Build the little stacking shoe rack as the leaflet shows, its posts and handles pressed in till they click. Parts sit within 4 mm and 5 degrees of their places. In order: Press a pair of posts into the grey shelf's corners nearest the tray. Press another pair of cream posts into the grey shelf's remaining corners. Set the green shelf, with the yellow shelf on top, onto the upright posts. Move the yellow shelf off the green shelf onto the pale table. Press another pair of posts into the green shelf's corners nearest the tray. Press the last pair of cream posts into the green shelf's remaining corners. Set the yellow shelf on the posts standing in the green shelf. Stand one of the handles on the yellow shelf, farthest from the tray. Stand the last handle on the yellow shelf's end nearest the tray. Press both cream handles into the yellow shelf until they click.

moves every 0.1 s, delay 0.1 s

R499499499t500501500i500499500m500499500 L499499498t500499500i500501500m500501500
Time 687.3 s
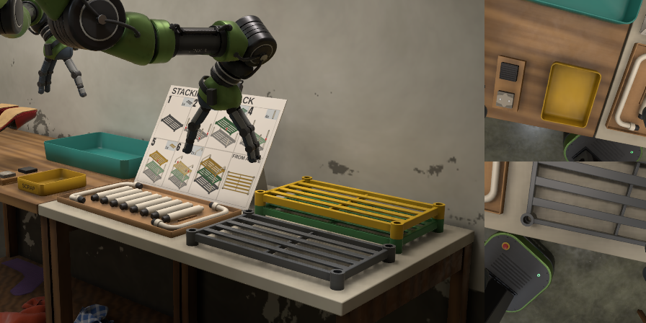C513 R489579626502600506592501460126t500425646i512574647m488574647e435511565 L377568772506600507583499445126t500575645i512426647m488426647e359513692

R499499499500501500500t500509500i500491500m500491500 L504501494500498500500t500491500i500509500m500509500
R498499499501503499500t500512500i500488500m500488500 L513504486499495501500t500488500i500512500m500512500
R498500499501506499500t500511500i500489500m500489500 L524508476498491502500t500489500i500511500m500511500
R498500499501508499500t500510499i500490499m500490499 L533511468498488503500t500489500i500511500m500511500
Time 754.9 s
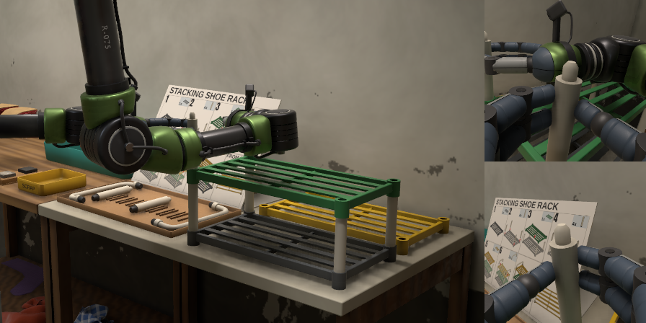C513 R504571673507507599600498493014t500485643i512516646m488516646e445563572 L472571638600501509509497400014t500515644i512485645m488484646e331560636

R500512500
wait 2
R500509500t500519491i500483493m500484493 L500508500t500481491i500515494m500516494
R500505500t500503499i500497499m500497499 L500505500t500497499i500503499m500503499
R500503500t500499500i500501500m500501500 L500502500t500501500i500499500m500499500
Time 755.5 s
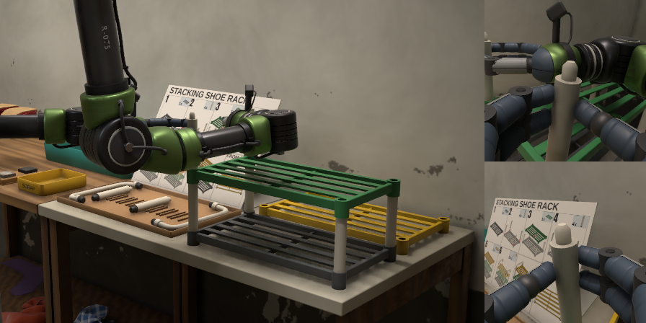C513 R504571673507507599600498493014t500485643i512516646m488516646e445563571 L472571638600501509509497400014t500515643i512484646m488483646e331561636

R500500500t500498500i500501500m500501500 L500500500t500502500i500498500m500498500
R500498500 L501498500
R499496499 L499496499
R499496496 L496496499
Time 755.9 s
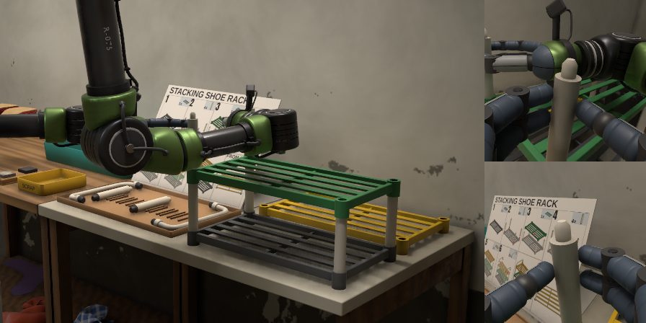C513 R504571674507509599600499493019t500483643i512519647m488519646e445564571 L472571638600503508509496400019t500517644i512482646m488481646e330561636

R498496492 L491496499
R497495485 L483497500500500501500
R494493480498501501500 L477499502499499502500
R488487481494503502500t500501500i500501500m500501500 L474506512497497505500t500502501i500499500m500499500
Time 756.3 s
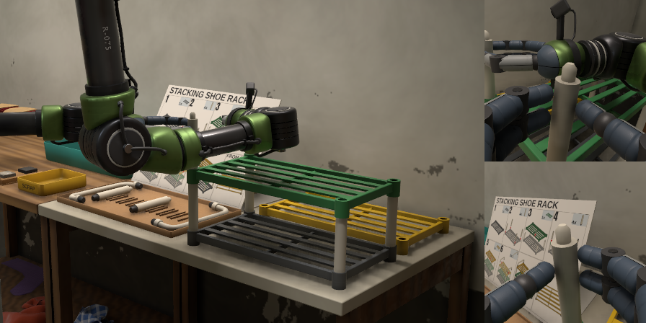C513 R504570671507509599600499493019t500483643i512519647m488519646e444564570 L470570638600503508509496400019t500517644i512482646m488481646e328560635

R480481488490505504500t500498501 L476514524496495509500t500503501
R474476500486506506500t500497502i500502500 L482523538494492514500t500504501i500498500
R470476511484508507500t500496502m500501500 L488528547492491517500t500503501i500499501
R468482519482508507500 L489530552491490518500i500499501
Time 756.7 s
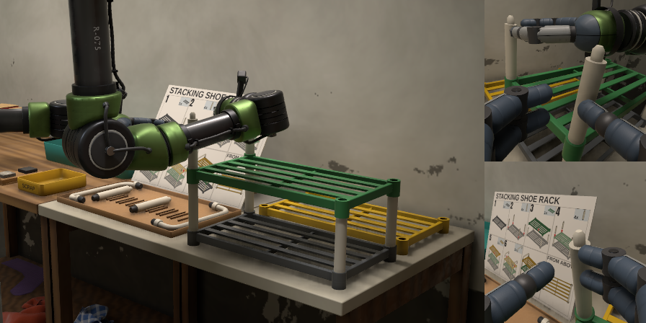C513 R499565667511520597599503488021t500482644i512519647m488519646e437564566 L462574645598513513514493401022t500520645i512481646m488480646e323558630

R467490522482509507500 L487528554491489519500
R468499525482509508500 L483524555491489519500
R468507527482509508500 L479520555491489519500
R468516529482509508500 L474517555491489520500
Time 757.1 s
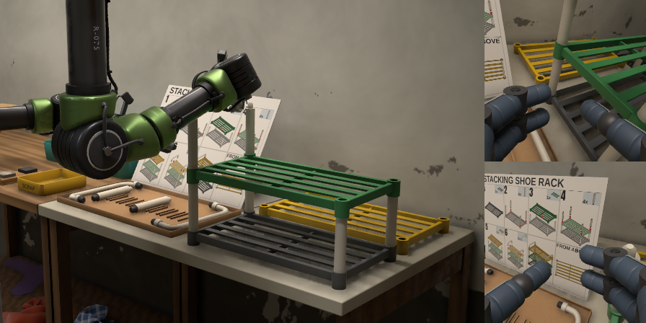C513 R488561674518541589597507477024t500479645i512520647m488520646e435564564 L458584664591536521527488405025t500521645i512480647m488480646e329559624

R467524529482509507500 L471515554491489520500
R467532529482509508500 L469513555491489520500
R467537527482509508500 L467512554491489519500
R468540526482509508500 L467513554491489519500
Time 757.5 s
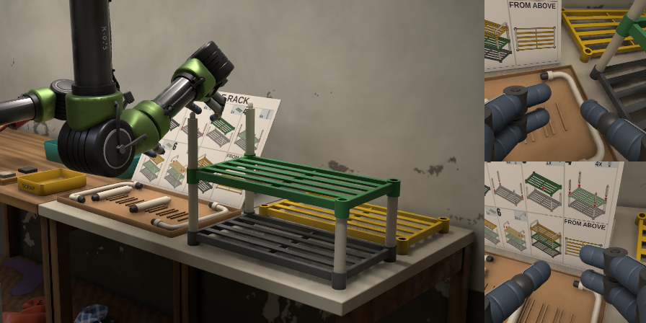C513 R478569684522561576593510465024t500479645i512520647m488520646e438564567 L449590683577558527542485410025t500521645i512480647m488480647e338560622

R467542524481509507500 L467515553491489520500
R467544524481509507500 L468518552491490520500
R467546523482509508500 L469520550491490520500
R467548522482509508500 L470523549491490519500
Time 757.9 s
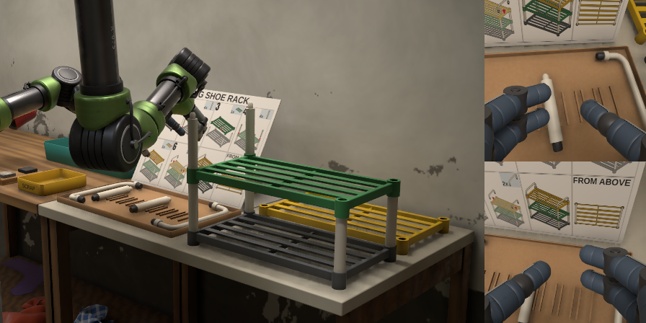C513 R467584693523578558588509452024t500479645i512520647m488520646e440564574 L437596701559576528555487418025t500521645i512480647m488480646e348563629

R467548520482509508500 L471526547491489519500
R469547519483508507500 L473528544491490519500
R471544517484508507500 L476528541492491518500
R475539515486507506500 L479526535493492516500
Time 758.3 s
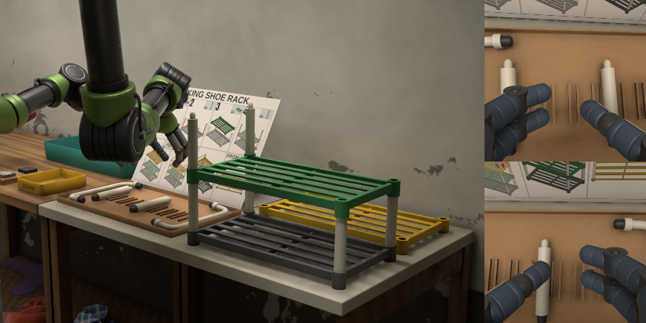C513 R456601700521590537581505442024t500479645i512520647m488520646e442562585 L427605718537590524567492426025t500521645i512480647m488480647e356564641

R479532512488506505500 L483522529494493513500
R484524509491504504500 L487517521496495510500
R489517505494503503500 L491511515497496507500
R493509503 L495506508
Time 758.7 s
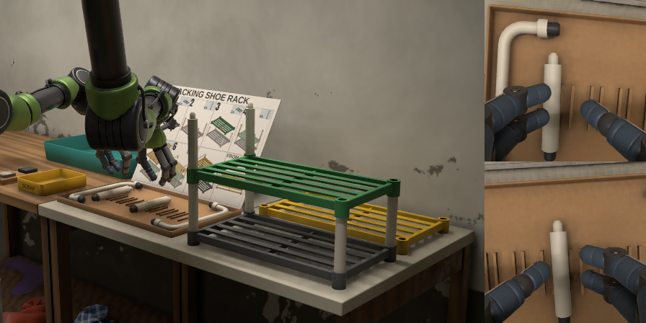C513 R448613705517596521576501435024t500479645i512520647m488520646e441559596 L421614729520596519574498432025t500521645i512480647m488480646e360563652

R497504500
R499500499500500500500
hold
hold
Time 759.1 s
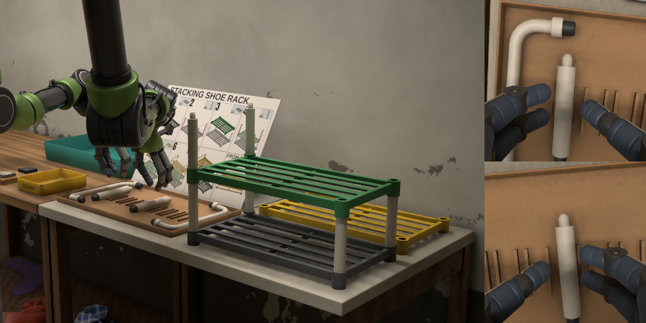C513 R447616706516597518575500434024t500479645i512520647m488520646e441559598 L419616731516597518575500434025t500521645i512480647m488480646e361563654

hold
hold
hold
R501499499 L501499498
hold
hold
R501500499
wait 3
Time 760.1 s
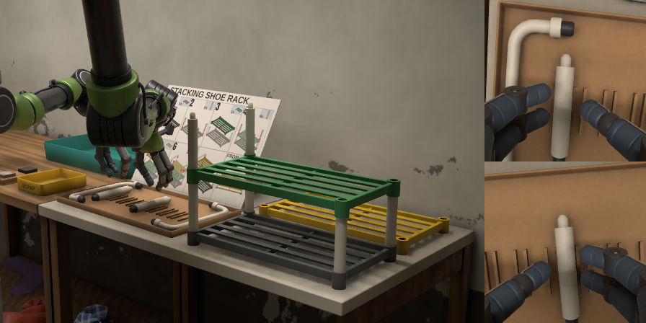C513 R447616706516597518575500434024t500479645i512520647m488520646e441559598 L419616731516597518575500434025t500521645i512480647m488480646e361563654

R501501500497500502500t500502500i500498500m500499500 L501501500497500502500t500498500i500502500m500502500
R502503501494500505500t500507498i500494499m500495499 L501503501494500505500t500493498i500506498m500506498
R503505503491500508500t500503499i500498499m500498499 L503506503491500508500t500497499i500503499m500502499
R504507504489500510500t500499500i500500501m500500501 L504508504489499510500t500500501i500499500m500500501
R504508504487500511500i500502501 L504509504487499512500t500503501i500498501m500498501
